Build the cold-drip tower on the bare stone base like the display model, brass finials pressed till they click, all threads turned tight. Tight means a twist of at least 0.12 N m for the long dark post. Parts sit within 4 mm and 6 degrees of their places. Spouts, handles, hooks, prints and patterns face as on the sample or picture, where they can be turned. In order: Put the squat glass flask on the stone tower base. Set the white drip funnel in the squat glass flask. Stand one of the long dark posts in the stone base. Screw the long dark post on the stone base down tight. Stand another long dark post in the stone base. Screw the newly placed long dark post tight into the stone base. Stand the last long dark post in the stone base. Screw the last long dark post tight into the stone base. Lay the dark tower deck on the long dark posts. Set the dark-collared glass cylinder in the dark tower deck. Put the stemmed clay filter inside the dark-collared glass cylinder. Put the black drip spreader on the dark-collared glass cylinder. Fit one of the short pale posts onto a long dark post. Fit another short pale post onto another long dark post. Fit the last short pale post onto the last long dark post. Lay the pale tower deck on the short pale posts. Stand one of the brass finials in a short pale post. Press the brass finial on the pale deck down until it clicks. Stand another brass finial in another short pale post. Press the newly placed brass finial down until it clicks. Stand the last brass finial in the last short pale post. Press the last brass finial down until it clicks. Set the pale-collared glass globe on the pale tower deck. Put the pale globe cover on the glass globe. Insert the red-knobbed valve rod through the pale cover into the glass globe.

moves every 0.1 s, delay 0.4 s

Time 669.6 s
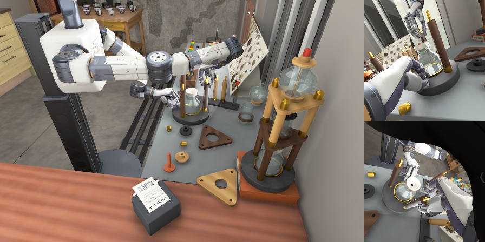C537 R534631495500600500425500566021t515527624i524563626m506562626r490540566l478539560e482590450 L496666500561577483421558480003t516462624i524444626m506444625r490460566l478461560e446648586

R501501498500537499500
R501501498500549499500r500500497l500500498e485507440
R501500499501555500500l500500498
R500500499501556500500r500501497l500500498e481495450
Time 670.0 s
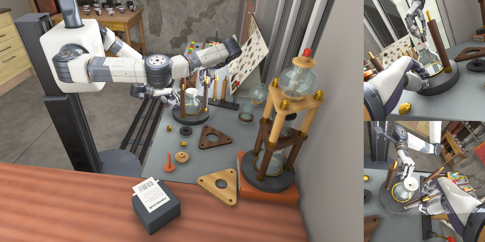C537 R534631495500600499440500580017t515529624i524562625m507562626r490540562l479539556e481591438 L496666500561577483421558480003t516462624i524444626m506444625r490460566l478461560e446648587

R500500499501554499500 Lt496517502
R500500499501550499500m500488495l500501499e487483472 Le499502500
R500500499501547500500
R500501500500546500500t502520493r499501499l500501499
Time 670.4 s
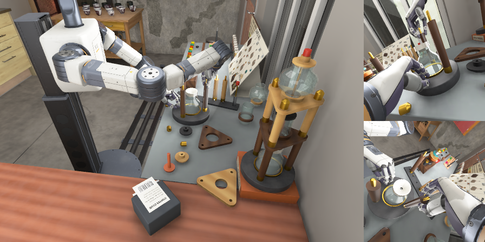C537 R534631495500600499502501600017t515530624i524562625m506561625r490540559l479539554e475592417 L496666500561577483421558480004t516462624i524444626m506444625r490460566l478461560e445647587

R500501500500546500500
R500500500500541499500e503487507
R500500500500532499500r500501499l500501499
R500500500500525500500
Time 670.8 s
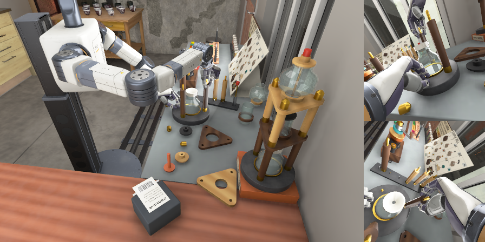C537 R534631495499600499570501571017t515530624i524562625m506561625r490541557l479540552e471586409 L496666500561577483421558480003t516462623i524444626m506444625r490460566l478461560e445647587

R500500500500521500500 Lt495517503
R500500500500519500500e505492512
R500500500500519500500
R501500500500519500500
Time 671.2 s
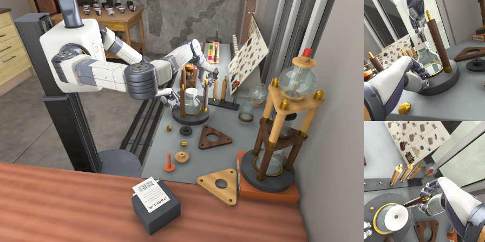C537 R534631495500600500594500534017t515529624i524562625m506561625r490542556l478541551e472582412 L496666500561577483421558480003t516462623i524444626m506444625r490460566l478461560e445648586

R501500500500519500500
R500500500500518500500
R500500500499519500500
R500500500499519501500
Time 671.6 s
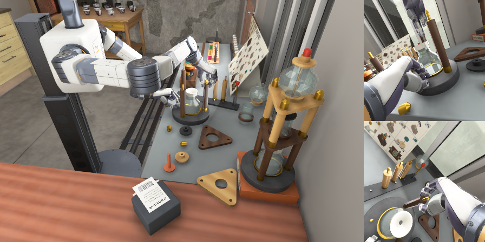C537 R534631495500600500600500507017t515529624i524562625m506561625r490542556l478541551e474580417 L496666499561577483421558480003t515462623i524444626m506444625r490460566l478461560e446648586

R500500500500519501500
R500500500500516500500
R500500500500511500500 Lt496516504
R500500500500508500500
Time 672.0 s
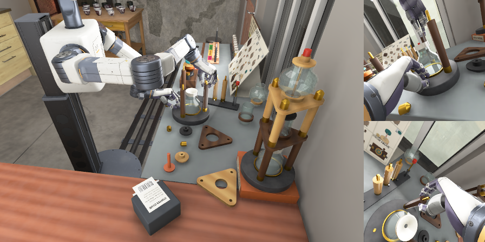C537 R534631495500600500598500478017t514529624i524561625m506561626r490542556l478541551e477580423 L496666499561577483421558480003t515462623i524444626m506444625r490460566l478461560e446648586

R500500500500506500500t506521493i498491497m499487494r500501500 Lt496515503
R500500500500506500500e502496508
R500500500500506501500
R501500500500507500500
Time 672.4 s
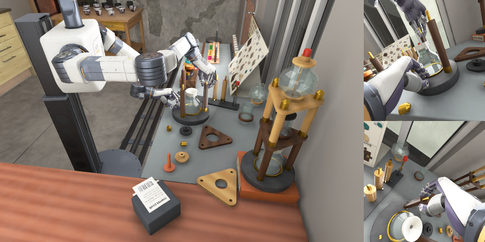C537 R534631495500600500593500462017t513529624i524561625m506561626r490542556l478541551e478580427 L496666499561577482421558480003t515462624i524444626m506444625r490460566l478461560e446648586

R501500500500507500500 Lt497517503
R500500500500507500500
R500500500500507500500t508521493i498490497
R500500499500506500500
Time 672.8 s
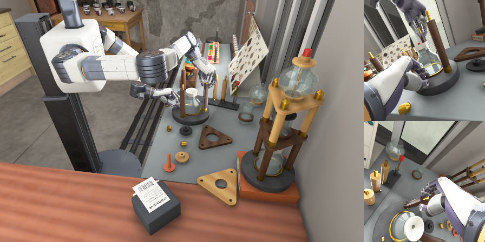C537 R534631495500600500589500455017t513529624i524561625m506561626r490543556l478541551e479579429 L496666499561577483421558480003t515461624i524444626m506444625r490460566l478461560e446648586

R500500500500506500500 Lt497517502
R501500500500506501500
R501500500500507501500
R501500500500507500500
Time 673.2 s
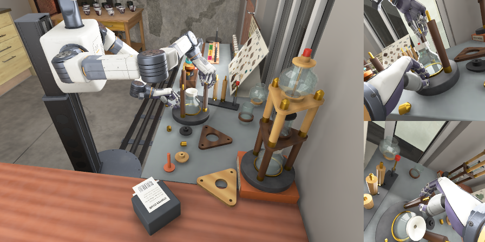C537 R534631495501600500584499446017t513529624i525561625m506561626r490543556l478541551e479579432 L496666499561577483421558480003t515461625i524444626m506444625r490460566l478461560e446648586

R500500500500507500500
R500500500500507500500t509522493 Lt496517503
R500500500500507500500
R500500500500509500500
